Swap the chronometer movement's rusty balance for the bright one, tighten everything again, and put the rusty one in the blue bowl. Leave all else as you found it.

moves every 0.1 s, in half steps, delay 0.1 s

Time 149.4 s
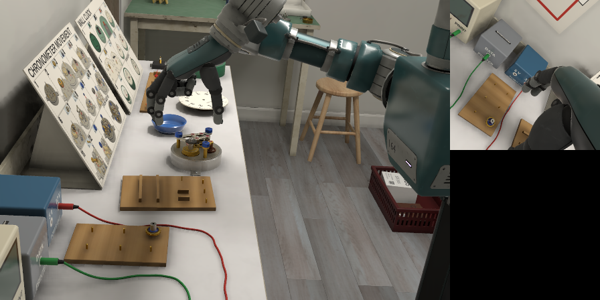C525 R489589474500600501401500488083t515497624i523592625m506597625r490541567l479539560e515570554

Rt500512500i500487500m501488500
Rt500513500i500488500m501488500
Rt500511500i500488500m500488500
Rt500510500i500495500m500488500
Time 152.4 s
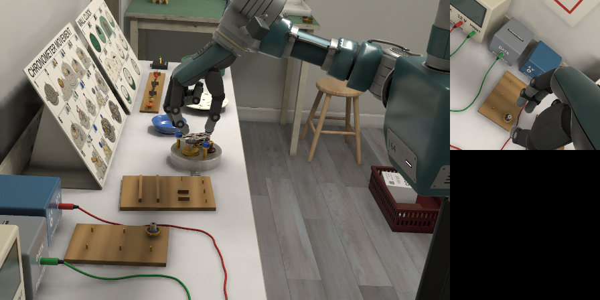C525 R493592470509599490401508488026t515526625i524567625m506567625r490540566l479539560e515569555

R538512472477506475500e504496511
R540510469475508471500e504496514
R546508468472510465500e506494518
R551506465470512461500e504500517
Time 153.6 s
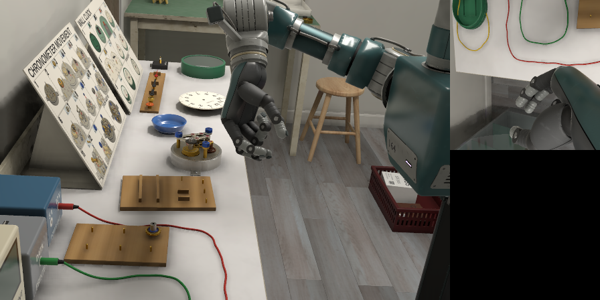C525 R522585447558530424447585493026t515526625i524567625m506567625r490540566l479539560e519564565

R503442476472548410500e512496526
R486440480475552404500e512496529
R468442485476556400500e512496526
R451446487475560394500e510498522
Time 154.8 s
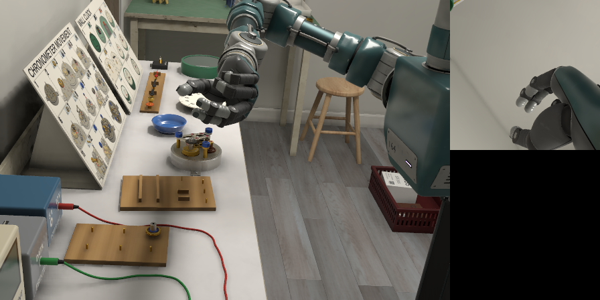C525 R489570440425484436560525424026t515526625i524567625m506567625r490540566l479539560e521563570

R446586541483564422500
R456594551486568424500e492510488
R466604563489570427500e492512485
R479610577488574431500e495504485
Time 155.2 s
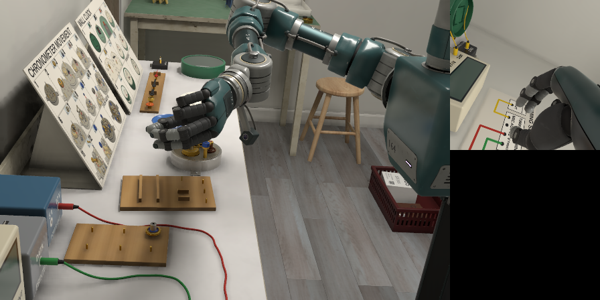C525 R478590451407527476522490403026t515526625i524567625m506567625r490540566l479539560e520566567

R482606598484582430500e500498494
R478590611475590431500e505488504
R474566615467592437500e511478515
R477548612461592448500e514474520
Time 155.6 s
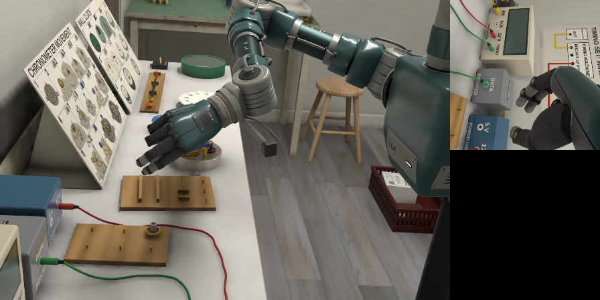C525 R474612473429569517458479411026t515526625i524567625m506567625r490540566l479539560e519566567

R485536609460592455500e517474523
R493530605460594463500e517476523
R499524602462594470500e517478523
R504518599466594476500e517478520
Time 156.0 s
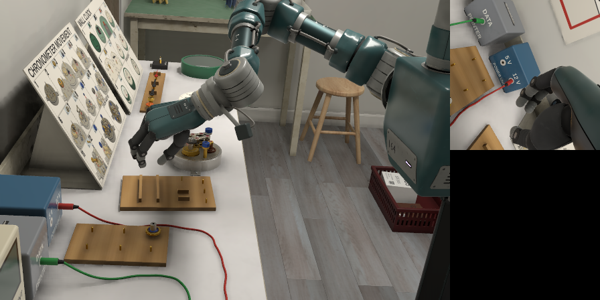C525 R473621496470592526409481462026t515526625i524567625m506567625r490540566l479539560e523561572

R510512596469594481500e517478520
R515508592474592488500e518478519
R519504588478590492500e517484517
R522500582481586494500e517486517
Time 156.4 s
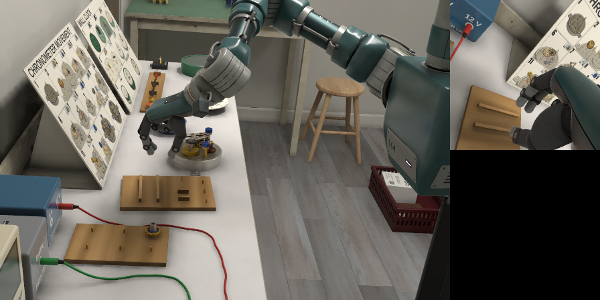C525 R476625516496599516405492529026t515526625i524567625m506567625r490540566l479539560e526557576

R524498576484584497500e515486516
R528496572490580499500e515486516
R530492566493576502500e514488515
R530490560496572502500e514490515
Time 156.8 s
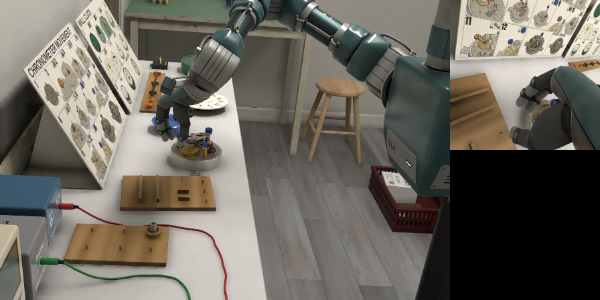C525 R482625531504600505436499577026t515526625i524567625m506567625r490540566l479539560e530554580

R530488557497568503500e514490515
R529488552500562503500e512492513
R532488546502556504500e514492515
R531488540505552504500e512494510
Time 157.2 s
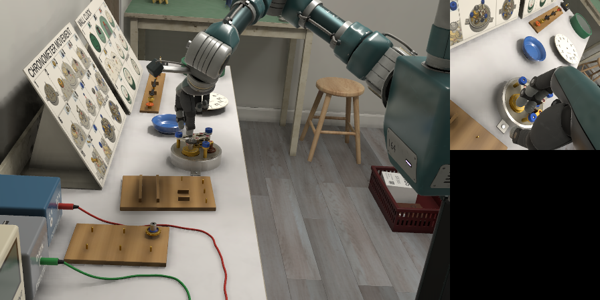C525 R488623542504600501477500597026t515526625i524567625m506567625r490540566l479539560e533552583

R530488536506548502500e511494509
R526486531506542502500e509494508
R525488527504536501500
R523488522504532501500
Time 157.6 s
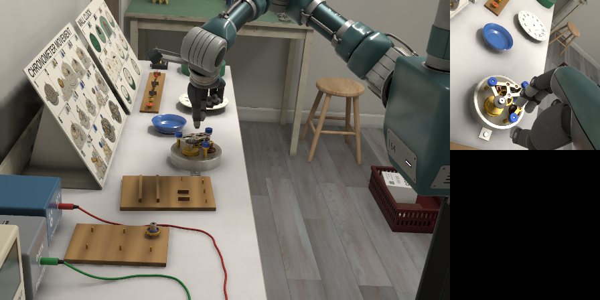C525 R494621550502600503509497599026t515526625i524567625m506567625r490540566l479539560e535550585

R520490520507528501500
R518490516507524501500
R515492510504518501500
R512494508503512500500
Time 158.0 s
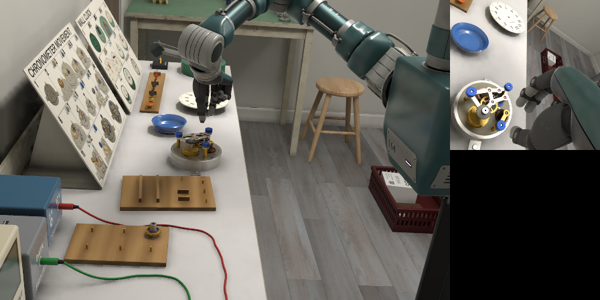C525 R497619554502600506528493596026t515526625i524567625m506567625r490540566l479539560e537550586

R509496505503508500500
hold
hold
hold
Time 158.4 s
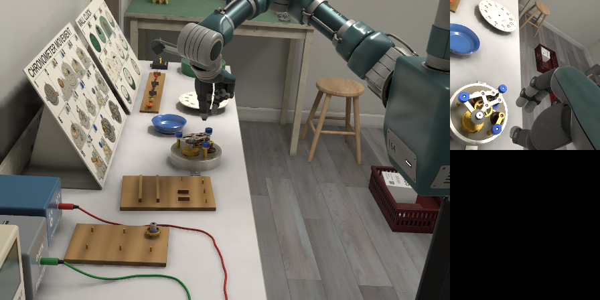C525 R498618555503600508533492594026t515526625i524567625m506567625r490540566l479539560e537550587

R503520500500502500500
R503544500e490514499
R503564503500502500500e486522498
R502566501t500502500i500498500m500498500
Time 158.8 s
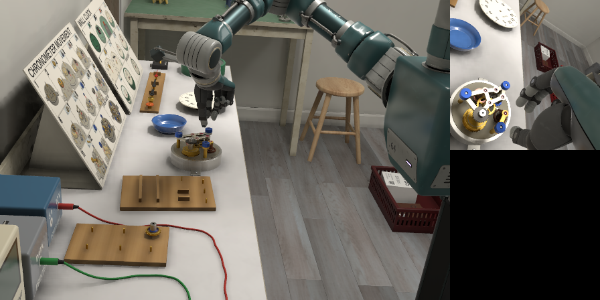C525 R498624555503600507534492594026t515526625i524567625m506567625r490540566l479539560e536552587

R503562500t500505499i500499500m500498499r500500499
R503550500t500501500i500499500m500499500
R504534498499502502500i500499500
R504522498t500499500
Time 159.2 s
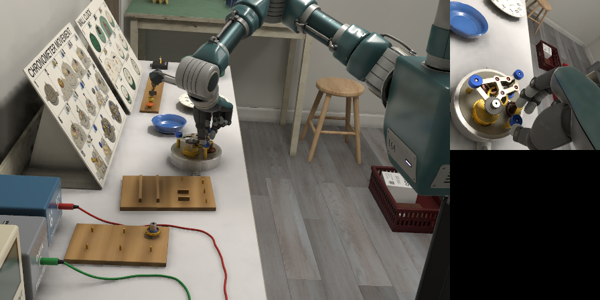C525 R498636556503600508534492594022t515529624i524566625m506566625r490540566l479539560e533557586

R501510498
hold
R501500498r500500501
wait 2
Rt500504500i500496500m500495500
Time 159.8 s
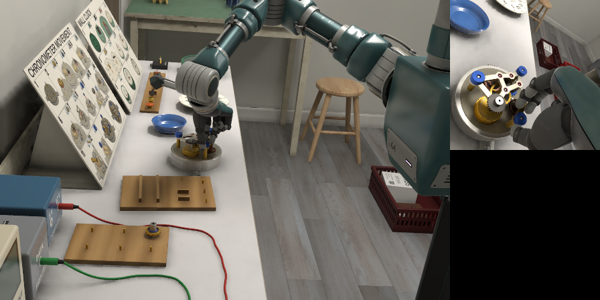C525 R499638556503600507535492593022t515528624i524565625m506565625r490540566l478539560e532558586

hold
Rt500504500i500495500m500495500
Rt500499500i500495500m500495500
Ri500495500
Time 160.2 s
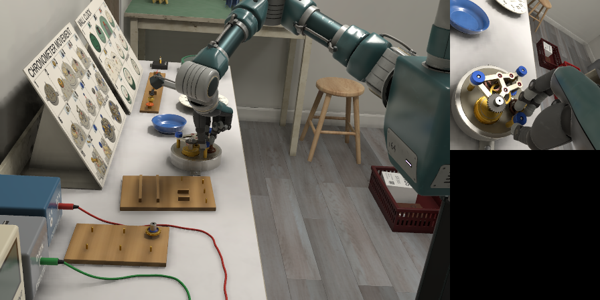C525 R499638556503600507535492593015t515531625i524560625m506561625r490540566l478539560e532558586

Ri500495500m500496500
Ri500495500m500495500
Rm500500501
R501502496t501508498i499497499m500498499r500500499l500500499
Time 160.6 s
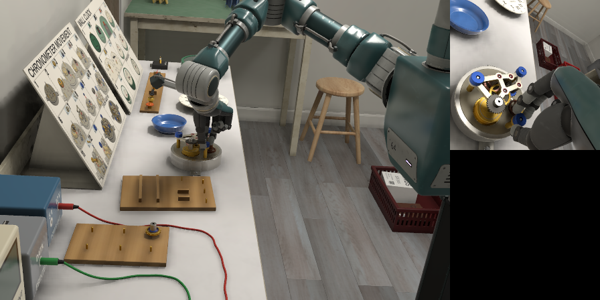C525 R499638556503600507535492593013t515529625i524555626m507557625r490540566l478539560e532558586

Rt501516496i498495497m499495497r500500497l501500497
Rt502520494i498492496m499492496
Rt502518494i498491496r500500497l501501497
R503500497500486500500i498490496m500491496r500500497
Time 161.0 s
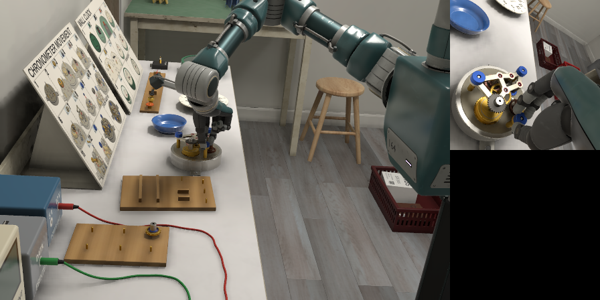C525 R498638556503600507535492593009t515532624i524555625m506557625r490540564l479539557e532558586

R504500498500462500500r500500497l500500498
R504500498500432500500r500500497l500500498e521488521
R504500498500406500500
R504500498500388500500m499492497r500501497l500501498e553516567
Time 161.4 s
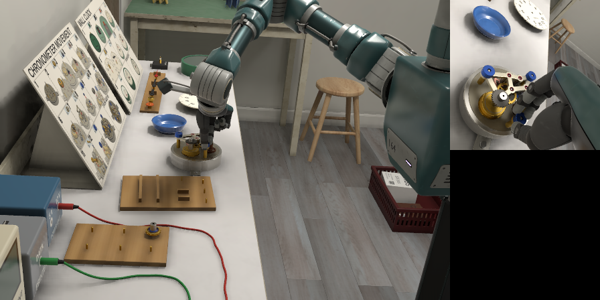C525 R499638556500600508503492600009t516532624i524555625m507556624r490540560l479540554e534557588

R507502498500382500500e574560598
R507502498498382499500e598598616
R507502498500384500500t499517495m500493497r499501498l500501498e623610617
R507500501500386500500
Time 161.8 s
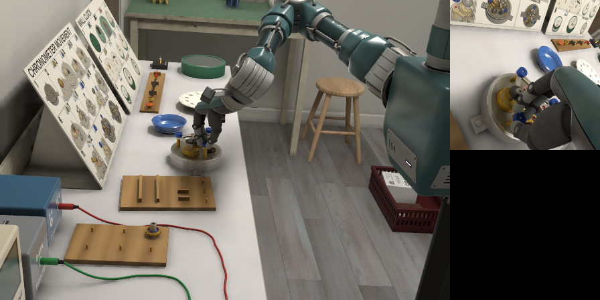C525 R499638556495600505429493570008t517533624i524556625m506556624r490541558l479541552e548566605

R507500504500388500500
R507502504500394500500t499516495i497488496r500502499
R507502504499404502500
R505502504497412500500
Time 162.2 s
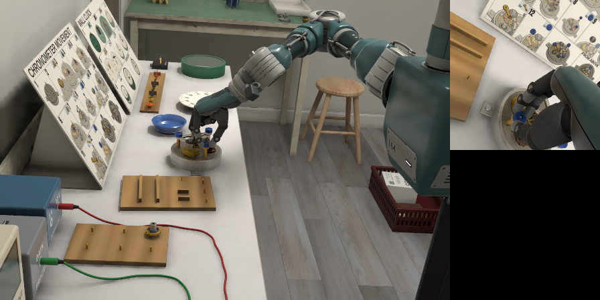C525 R499638556493600501400493502009t516534624i524557626m507558625r490542556l478541551e574582620

R505502504498416499500t499514495i497486494m499490495
R505502504498420499500
R503502505498422499500
R503502505498422499500
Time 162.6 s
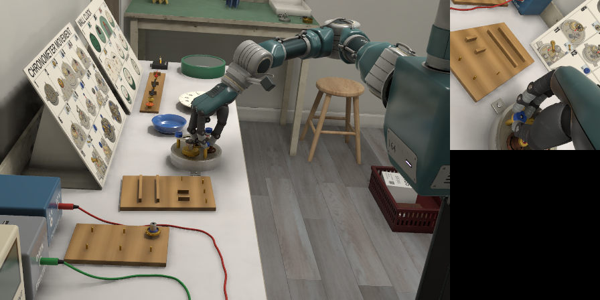C525 R499638556493600497416493446008t515534624i525557626m507558625r490543556l478541551e585588623

R503502505498420499500
R502504507498416499500
R500502506498408499500t495514495i496488495m499488495
R498502506500400497500t493511496m499487494
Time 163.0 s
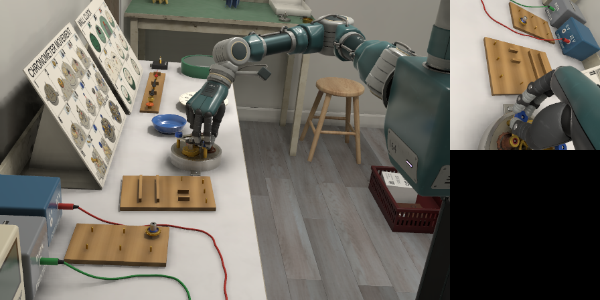C525 R499638556496600493458492409006t521536623i525556625m507560626r490543556l478541551e580585622

R496502505500392497500t490510496i497489496m499489495e395462462
R493502505498388499500
R492500503498384499500t488506498i499493498m500486494
R492502501500382497500m500484493e390478431
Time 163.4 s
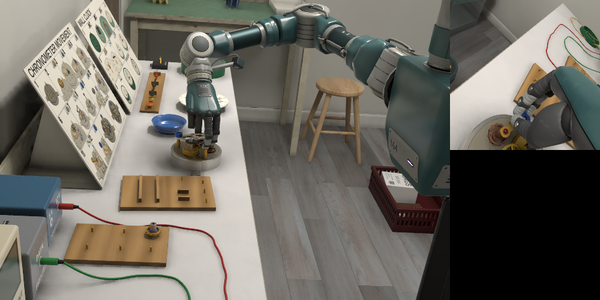C525 R500638556502600492532492406001t520540622i523552624m506561626r490543556l478541551e561579615

R491502498501382498500t490505498m499485493
R491502495501382498500e409480424
R494502492501394498500e427480432
R495500490501412498500m500484492e449480446
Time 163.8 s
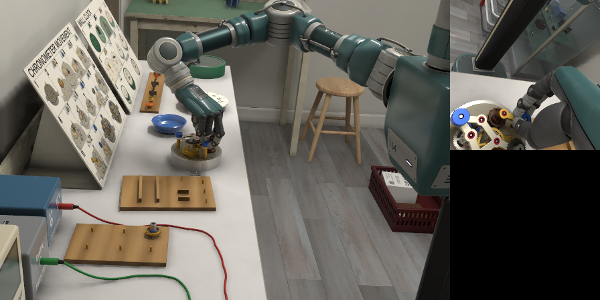C525 R499638557507600496591492459003t517538623i523550624m505561626r490543556l478541551e542575602

R497500492500442500500t496504499i499497499m500492497
R498500493500472500500t500501500i500499500m500501501
Rt500500499i500501500m499502500
Rt499499500i500501500m499502500
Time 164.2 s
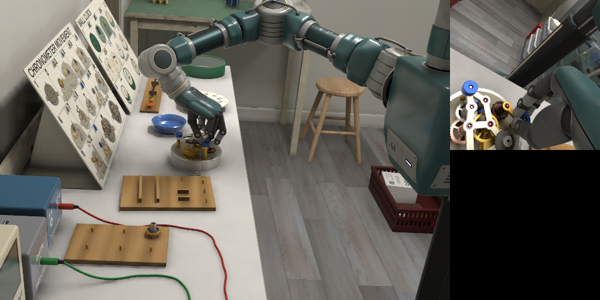C525 R498638557508600499599492492004t518537623i523550624m506562627r490543556l478541551e535572595

Rt498498500i500502500m500502500
Rt498497500i500502500m500502500
Rt498493500i501512500m500504499r500498504l500500502
Rt498492501i501515500m500502499l500499503
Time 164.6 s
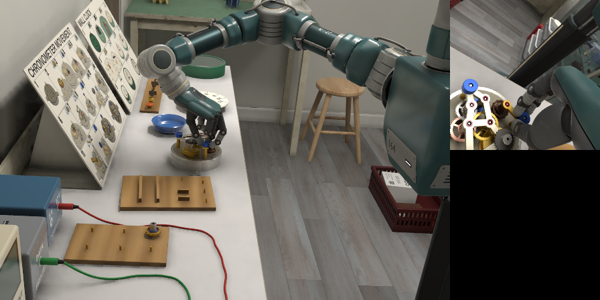C525 R498638557507600500599493493010t517534623i523553624m506565626r490543556l478541551e535572595

Rt498495501i500515500m501500499r500498507l501498506
Rt499496501i500506501
Rt499497501i500499501r500500504l500500503
Rr500500502l500500502
